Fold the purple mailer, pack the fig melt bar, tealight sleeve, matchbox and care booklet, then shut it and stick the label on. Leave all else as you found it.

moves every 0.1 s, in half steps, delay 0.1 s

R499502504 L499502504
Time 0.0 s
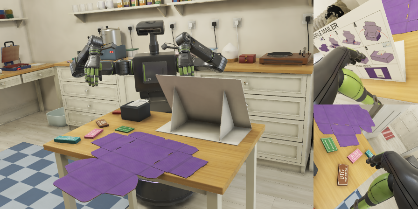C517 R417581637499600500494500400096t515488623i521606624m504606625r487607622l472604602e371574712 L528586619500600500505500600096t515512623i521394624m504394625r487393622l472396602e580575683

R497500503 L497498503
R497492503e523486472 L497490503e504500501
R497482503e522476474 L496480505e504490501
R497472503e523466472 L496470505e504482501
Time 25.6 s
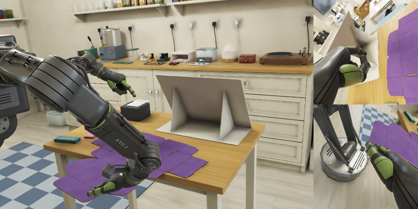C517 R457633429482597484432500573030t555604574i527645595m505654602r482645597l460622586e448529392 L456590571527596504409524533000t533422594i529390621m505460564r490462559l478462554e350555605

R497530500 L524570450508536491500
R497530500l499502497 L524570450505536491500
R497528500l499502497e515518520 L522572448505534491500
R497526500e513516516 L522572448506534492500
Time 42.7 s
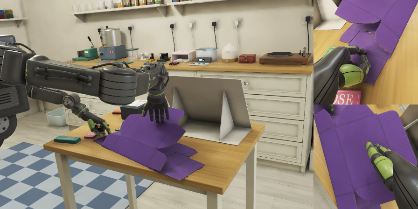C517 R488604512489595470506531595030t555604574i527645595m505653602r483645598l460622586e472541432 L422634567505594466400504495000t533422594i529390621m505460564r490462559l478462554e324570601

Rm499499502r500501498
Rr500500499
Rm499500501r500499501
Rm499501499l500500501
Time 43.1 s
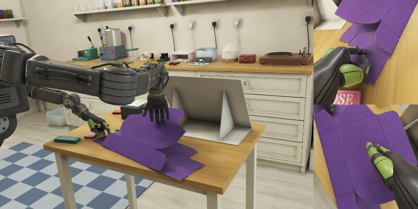C517 R488604512489595470506531595030t555604574i527645595m504653603r483646596l460622585e472541432 L422634567505594466400504495000t533422594i529390621m505460564r490462559l478462554e324570601

hold
hold
Rm499501498
hold
Rl500500499
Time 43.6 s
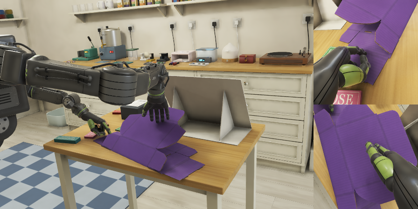C517 R488604512489595470506531595030t555604574i527645595m504653602r483645597l460622586e472541432 L422634567505594466400504495000t533422594i529390621m505460564r490462559l478462554e324570601

hold
Rm498500500
hold
hold
hold
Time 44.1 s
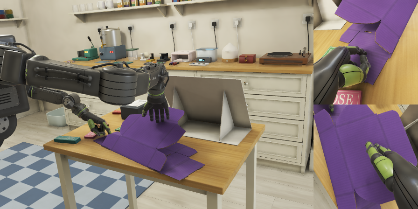C517 R488604512489595470506531595030t555604574i527645595m504653602r483645597l460623585e472541432 L422634567505594466400504495000t533422594i529390621m505460564r490462559l478462554e324570601

Rl500500501
Rm499500501
hold
Rm499500500
hold
Rl500500499
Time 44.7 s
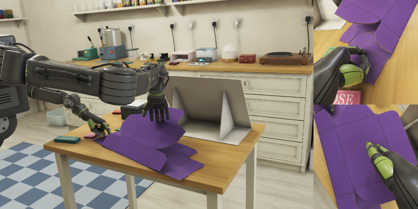C517 R488604512489595470506531595030t555604574i527645595m504653602r483645597l460623586e472541432 L422634567505594466400504495000t533422594i529390621m505460564r490462559l478462554e324570601

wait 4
Rm499500500
Rm499500500l500500501
Rm500499500
Rm500499500
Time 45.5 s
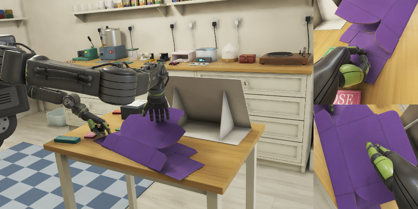C517 R488604512489595470506531595030t555604574i527645595m504654602r483645597l460623585e472541432 L422634567505594466400504495000t533422594i529390621m505460564r490462559l478462554e324570601

hold
Rm500501500
Rl500500499
Rm500500501
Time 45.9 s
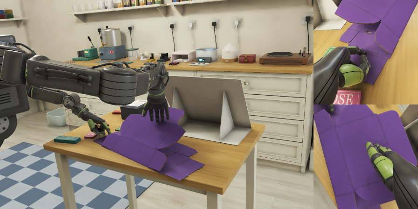C517 R488604512489595470507531595030t555604574i527645595m504654601r483645597l460623586e472541432 L422634567505594466400504495000t533422594i529390621m505460564r490462559l478462554e324570601

Li497508502
Rm499500499
hold
Rm499500500l500500501
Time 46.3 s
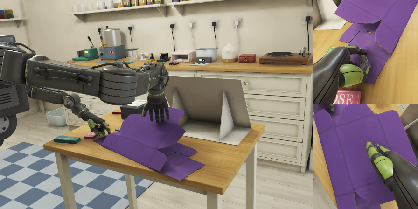C517 R488604512489595470507531595031t555604574i527645595m505654601r483645597l460623585e472541432 L422634567505594466400504495000t533422594i529390621m505460564r490462559l478462554e324570601

Rm499499502 Li496509503
hold
Rm499499501
Rm499498502
Rm499498501l500500499
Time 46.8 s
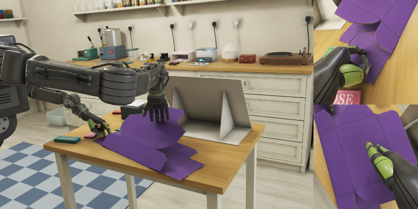C517 R488604512489595470507531595031t555604574i527645595m504654602r483645597l460623586e472541432 L422634567505594466400504495000t533422594i529390621m505460564r490462559l478462554e324570601

Rm499499501
hold
hold
R486476483 Li497509504
R473454467499498502500m500499501
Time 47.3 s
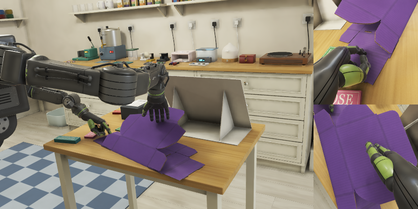C517 R488604512489595470506531595030t555604574i527645595m504654602r483645597l460622585e472541432 L422634567505594466400504495000t533422594i529390621m505460564r490462559l478462554e324570601

R465440458500496503500
R460438451500494503500 Li496509503
R460442445499492504500m500501499 Li496510503
R459452440499492504500
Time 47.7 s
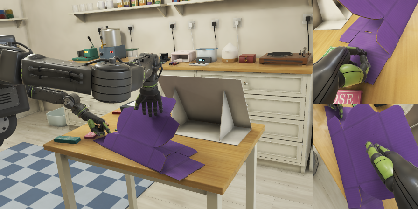C517 R481592504489595470503530595030t555604574i527645595m504653603r483645597l460623585e469536422 L422634567505594466400504495000t533422594i529390622m505460564r490462559l478462554e324570601

R458458436499490504500l500500501 Li496510502
R459462437499488504500
R468474447499490504500 Li497508502
R477486459499492504500
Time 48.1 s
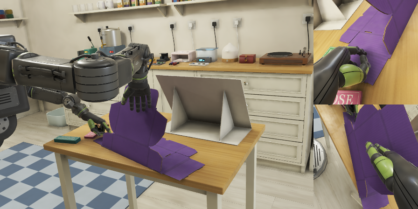C517 R472583490489595469495530595030t555604574i527645595m504654602r483645597l460623585e463532409 L422634567505594465400504495000t533422594i528391621m505460564r490462559l478462554e325570601

R479492466500494503500
R482496469500494503500
R482498469500494503500l500500499
R482498469499496502500l499500500
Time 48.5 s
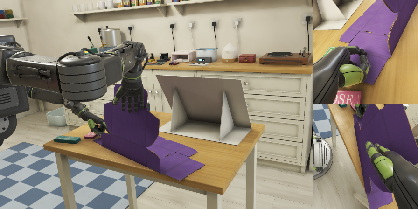C517 R468581482488594469489530595030t555604574i527645595m504654602r483645597l461623585e458529402 L422634567505594465400504495000t533422594i529390621m505460564r490462559l478462554e325570601

R483500467499496502500l499499501
R482498469502494501500
R482498469502494501500
R482500469502494501500 Li497508503
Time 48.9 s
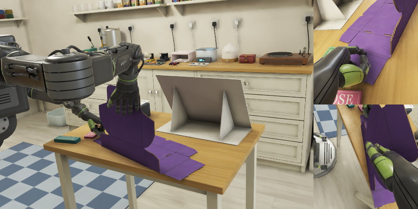C517 R464581475489595469485529595030t555604574i527645595m504654602r483645597l460623585e453527396 L422634567505594466400504495000t533422594i529390621m505460564r490462559l478462554e325570601

R482502469500494503500
R483502470500492503500
R486506470502492501500
R485508469502492501500e474496478
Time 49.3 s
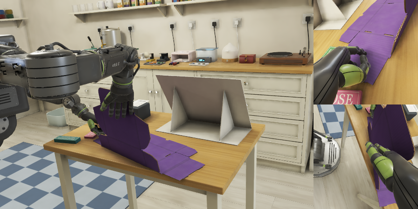C517 R461581468489595470480528594030t555604574i527645595m504654602r483645597l460623585e447524391 L422634567505594466400504495000t533422594i529390621m505460564r490462559l478462554e325570601

R483510470502492501500
R486510470502494501500 L493508499
R489510470502494501500 L493490499
R496508465502494501500 L493470499
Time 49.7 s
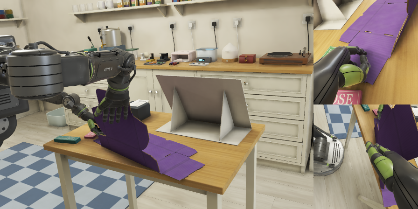C517 R458584461490595470474526593030t555604574i527645595m504654602r483645597l460623585e441522387 L422634567505594466400504495000t533422594i529390621m505460564r490462559l478462554e324570601

R517504452502496501500 L496452499
R540500437 L498448499i502496499
R555498426 L496466499i503493498
R561498421 Li502494498
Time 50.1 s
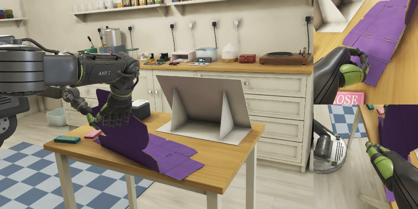C517 R462585451490595471471525593030t555604574i527645595m504654602r483645597l460623585e435520383 L421626567502594466400501495000t533422594i526397624m505460564r490462559l478462554e324567603

R556498427 Li501497498
R546498442
R525498467
Li500499500
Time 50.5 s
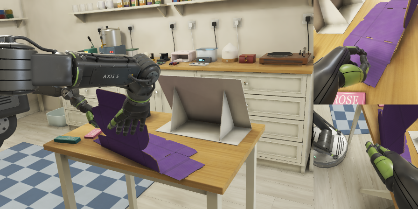C517 R474585435489595472471524593030t555604574i527645595m504654602r483645597l460623585e433519382 L421625567502594466400500495000t533422594i529391621m505460564r490462559l478462554e324566604

hold
hold
hold
hold
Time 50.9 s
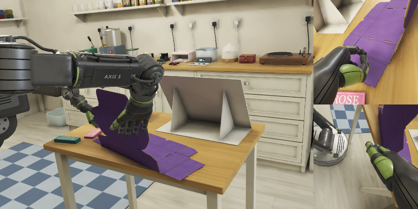C517 R475585434489595471471525593030t555604574i527645595m504654602r483645597l460623585e433519382 L421625567502594466400500495000t533422594i529390621m505460564r490462559l478462554e324566604

hold
R496498499
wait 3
B501498501
B504491502
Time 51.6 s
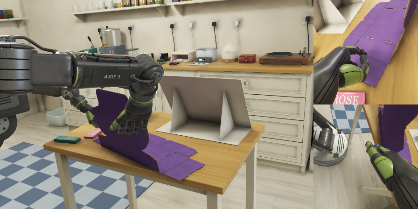C517 R475585434489595471471525592030t555604574i527645595m504654602r483645597l460623585e433519382 L421625567502594466400500495000t533422594i529390621m505460564r490462559l478462554e324566604

L500498500 B508482505
B512472507
B516463510
B519456512
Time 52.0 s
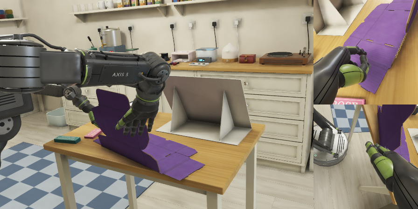C517 R481585433490595471470525592030t555604574i527645595m504654602r483645597l460623585e441519380 L426625565503594466400501494000t533422594i529390621m505460564r490462559l478462554e329566600

B522451513
B524446514
B525443515
B526442516
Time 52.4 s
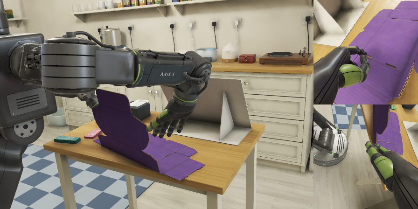C517 R505585428491595471466525591030t555604574i527645595m504654602r483645597l460623585e466519373 L445625557504594466400500490000t533422594i529390621m505460564r490462559l478462554e346566589

B526443516
B524445515
B522449513
B520454512
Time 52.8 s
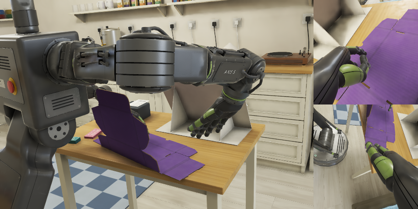C517 R534586423492595470462525589030t555604574i527645595m504654602r483645597l460623585e496519367 L467625550505594466401500485000t533422594i529390621m505460564r490462559l478462554e366566577

B517461511
B514469509
B510478506
B506487503
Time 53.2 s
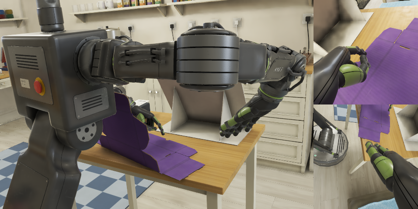C517 R553586421493595470459525588030t555604574i527645595m504654602r483645597l460623585e517519364 L482625546506594467402500482000t533422594i529390621m505460564r490462559l478462554e380566570

hold
hold
hold
hold
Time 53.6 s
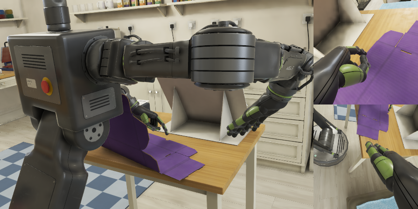C517 R556585421493595470459525588030t555604574i527645595m504654602r483645597l460623585e521518363 L484625545507594466402500482000t533422594i529390621m505460564r490462559l478462554e382566568

hold
hold
hold
hold
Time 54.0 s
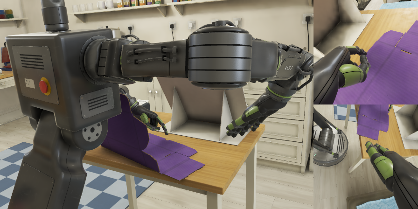C517 R556586421493595470459525588030t555604574i527645595m504654602r483645597l460623585e521519364 L485625545506594466402500482000t533422594i529390621m505460564r490462559l478462554e383566568

hold
Rt502499501i500499501m500499501 L497498500
Rt516486508i497493508m500485513r500495505
Rt523459526i493480519m499438524r501465521l502485512
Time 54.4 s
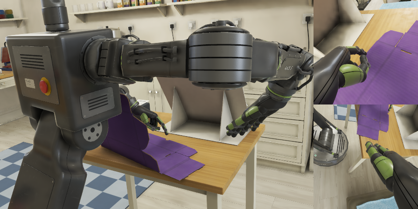C517 R556585421493595470459525588030t556604574i527645596m504653602r483645597l460623585e521519364 L484625545507594466402500482000t533422594i529390621m505460564r490462559l478462554e383566568

Rt506430541i490469523m501402497r505416512l508448518
Rt466412542i492469519m502414460r507405470l517422492
Rt444424525m502455454r506437451l516437463
Rt455453507
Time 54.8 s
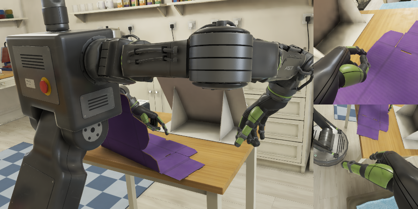C517 R556585421493595470459525588034t566536617i517615620m505554603r488560608l463566602e521519364 L485625545506594466402500482000t533422594i529390621m505460564r490462559l478462554e383566568

Rt478477497m501498493l506496480
Rt489492497m500500495r500500494l501500494
Rt493497499r500500495l500500496
Rr500500498l500500498
